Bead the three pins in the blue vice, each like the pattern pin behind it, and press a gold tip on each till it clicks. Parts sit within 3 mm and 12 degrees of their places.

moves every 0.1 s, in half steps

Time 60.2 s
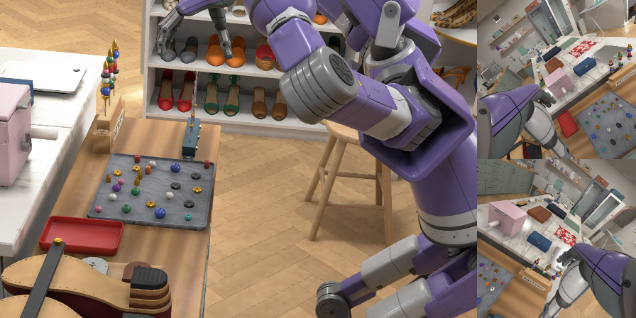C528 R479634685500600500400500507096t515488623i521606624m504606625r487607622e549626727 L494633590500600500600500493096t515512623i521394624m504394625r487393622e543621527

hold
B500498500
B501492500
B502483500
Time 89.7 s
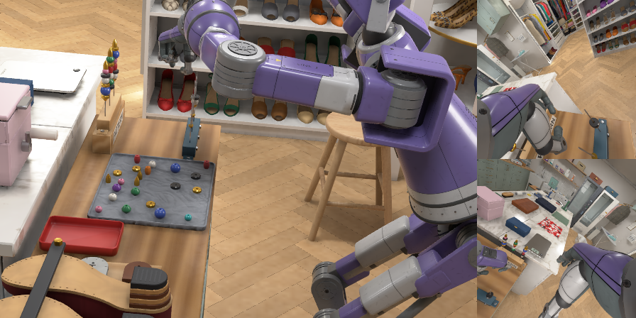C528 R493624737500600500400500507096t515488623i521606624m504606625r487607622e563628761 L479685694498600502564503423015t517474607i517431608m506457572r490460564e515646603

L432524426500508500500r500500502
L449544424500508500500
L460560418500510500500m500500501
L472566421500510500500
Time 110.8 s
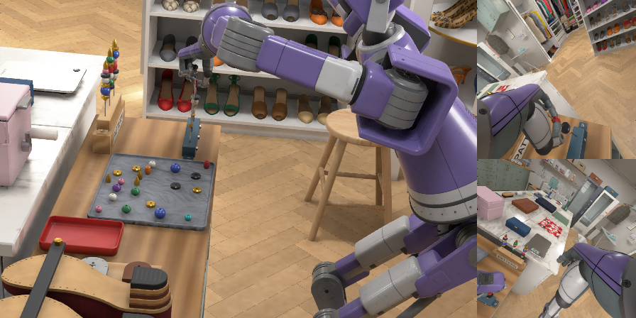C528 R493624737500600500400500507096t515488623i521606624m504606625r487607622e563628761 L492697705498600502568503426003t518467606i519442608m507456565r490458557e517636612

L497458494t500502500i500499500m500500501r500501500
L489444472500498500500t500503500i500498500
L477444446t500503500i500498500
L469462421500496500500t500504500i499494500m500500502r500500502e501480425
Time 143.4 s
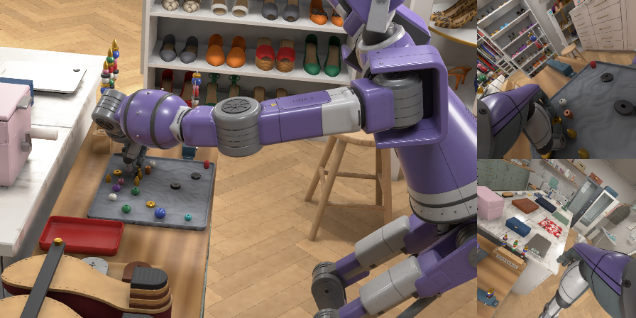C528 R493624737500600500400500507096t515488623i521606624m504606625r487607622e563628761 L463728645501600502476503403007t518470606i518439608m507457574r490460566e517669588

L500498500t500496499i501505499
L501488501m500500497r500500497
L501474501500498500500m500500497r500500497
L507456507500492500500t500496498m500500497
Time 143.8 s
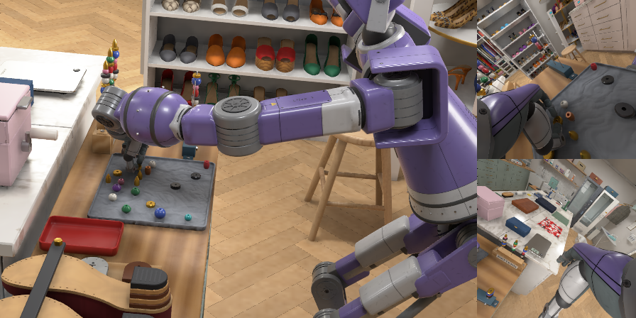C528 R493624737500600500400500507096t515488623i521606624m504606625r487607622e563628761 L463725645501600502476503403005t518469607i518440608m507457570r490460562e517668587

L514444514500486500500m500500497r500500497
L523444523500478500500
L530448530500470500500i501505497m500500497r500499498
L531454531500466500500e510468456
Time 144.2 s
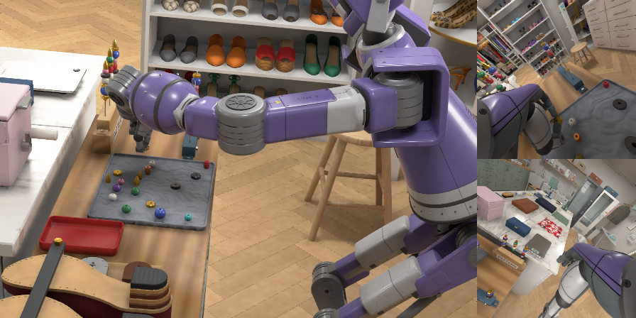C528 R493624737500600500400500507096t515488623i521606624m504606625r487607622e563628761 L467714650500600502491502400005t518468607i518440609m507457567r490460559e518663578

L531460531500466500500e508462463
L530464530503466500500m500499499r500499499
L530466530501466499500
L528462531501466499500
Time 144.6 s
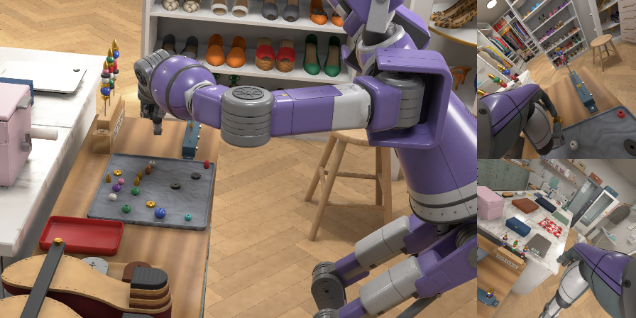C528 R493624737500600500400500507096t515488623i521606624m504606625r487607622e563628761 L474706656500600502516502401006t518468607i518440608m507456565r490458558e519655572

L528464531500466500500
L530466530500468500500
L530466530500468500500
L531464531501466499500e500448511
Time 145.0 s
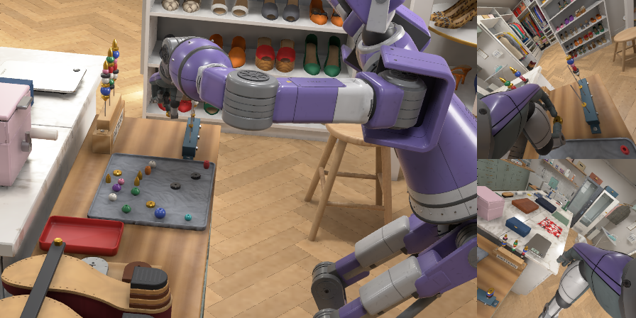C528 R493624737500600500400500507096t515488623i521606624m504606625r487607622e563628761 L480698663499600502539502408006t518468607i518440608m507456565r490458557e520646572

L531462531501466499500
L534460534500466500500
L535460535500466500500
L533466535500472500500
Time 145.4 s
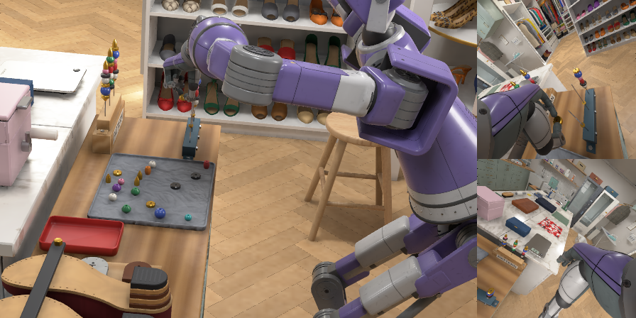C528 R493624737500600500400500507096t515488623i521606624m504606625r487607622e563628761 L487690670498600502560503420006t518468607i518440608m507456565r490458557e520636576

L528474531500480500500
L520490520500488500500
L510506510
L504510504
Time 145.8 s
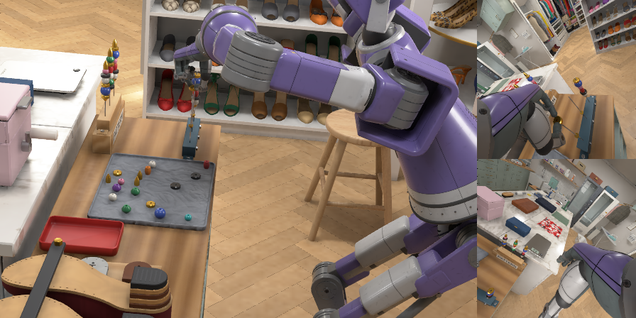C528 R493624737500600500400500507096t515488623i521606624m504606625r487607622e563628761 L491688674498600502568503427006t518468607i518440608m507456565r490458557e519633581

L501508501
hold
hold
hold
L499500499
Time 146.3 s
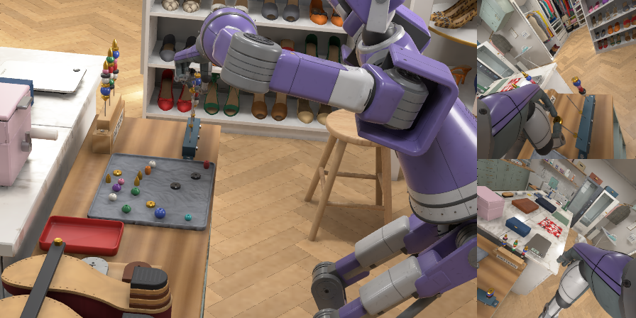C528 R493624737500600500400500507096t515488623i521606624m504606625r487607622e563628761 L491689674498600502568503427006t518468607i518440608m507456565r490458557e519633581

L497502497
L499504499
L499506499
L500508500
